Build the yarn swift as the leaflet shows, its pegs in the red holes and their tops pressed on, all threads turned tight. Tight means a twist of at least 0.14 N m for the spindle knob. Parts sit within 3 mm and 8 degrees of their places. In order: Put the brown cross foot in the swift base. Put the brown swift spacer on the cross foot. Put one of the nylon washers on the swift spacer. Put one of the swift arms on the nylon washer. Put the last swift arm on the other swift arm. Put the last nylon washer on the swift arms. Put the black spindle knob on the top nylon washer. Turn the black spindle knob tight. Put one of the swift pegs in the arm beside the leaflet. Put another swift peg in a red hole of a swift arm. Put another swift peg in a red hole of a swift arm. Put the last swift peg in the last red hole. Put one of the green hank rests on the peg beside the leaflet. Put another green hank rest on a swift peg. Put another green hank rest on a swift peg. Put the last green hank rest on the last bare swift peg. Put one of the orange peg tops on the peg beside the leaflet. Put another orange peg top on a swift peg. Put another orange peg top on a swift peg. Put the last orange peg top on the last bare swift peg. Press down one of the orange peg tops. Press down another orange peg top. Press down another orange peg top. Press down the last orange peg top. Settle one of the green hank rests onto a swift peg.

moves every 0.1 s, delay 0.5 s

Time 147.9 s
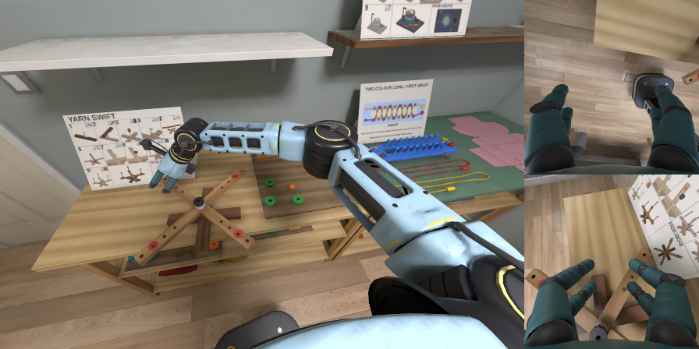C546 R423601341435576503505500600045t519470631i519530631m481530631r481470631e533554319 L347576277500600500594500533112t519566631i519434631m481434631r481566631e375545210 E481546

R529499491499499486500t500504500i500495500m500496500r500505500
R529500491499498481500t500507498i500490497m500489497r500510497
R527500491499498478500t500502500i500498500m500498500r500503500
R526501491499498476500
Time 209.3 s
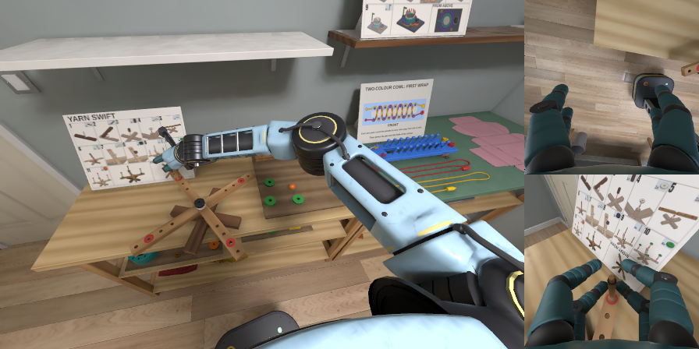C546 R418601366429554544553500585027t519478631i519522631m481514633r481487633e527550317 L347576277500600500594500533112t519566631i519434631m481434631r481566631e374545209 E481546

R513495492m500501499
R520492488r500500499
R526490485
R533489485500501500500
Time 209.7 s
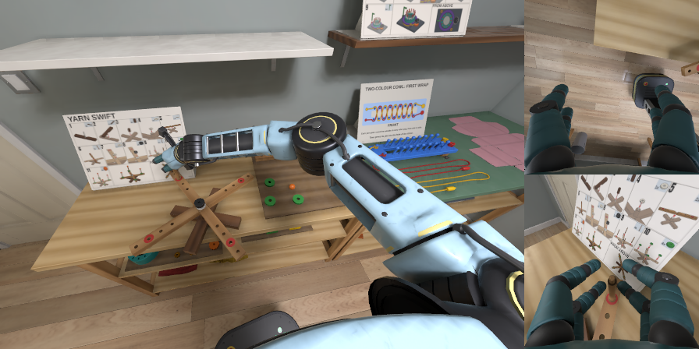C546 R418601366429554544553500585027t519478631i519522631m481519632r481482632e527550317 L347576277500600500594500533112t519566631i519434631m481434631r481566631e374545209 E481546

R543490488499503500500
R553492495499505500500
R561494505500508500500
R565497513500510500500e551499502
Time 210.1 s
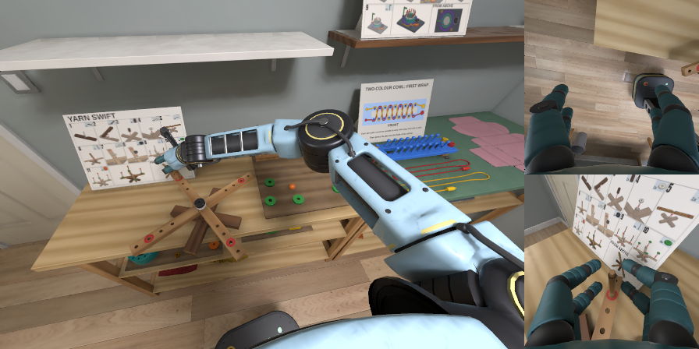C546 R422599363429554545553499585027t519479631i519521631m481521631r481479631e534548319 L347576277500600500594500533112t519566631i519434631m481434631r481566631e375545209 E481546

R566500520500512500500e551498498
R566502525499512500500
R565504528499513500500
R565504529499513500500
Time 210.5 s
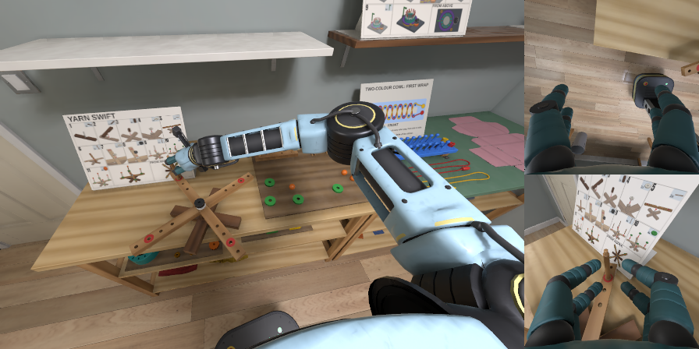C546 R436596360430554547556500583027t519479631i519521631m481521631r481479631e550546322 L347576277500600500594500533112t519566631i519434631m481434631r481566631e374545210 E481546

R565504530500513500500e539503490
R565504530500512500500e538501488
R564504530500512500500e535502487
R564504530500512500500e532501486
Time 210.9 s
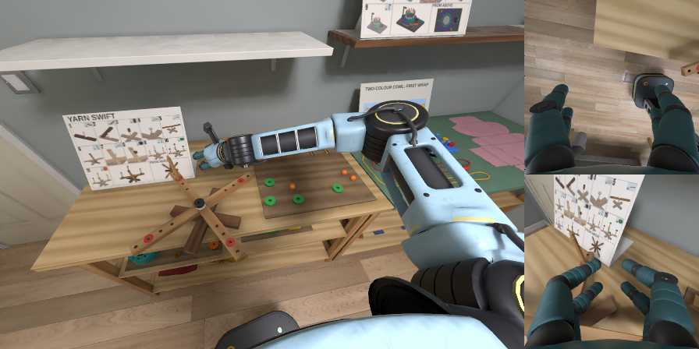C546 R458596367437554556566500575027t519479631i519521631m481521631r481479631e567546321 L346576277500600500594500533112t519566631i519434631m481434631r481566631e374545210 E481546

R563504530500512500500
R564504530500513500500
R564504530500513499500
R563504530500513499500
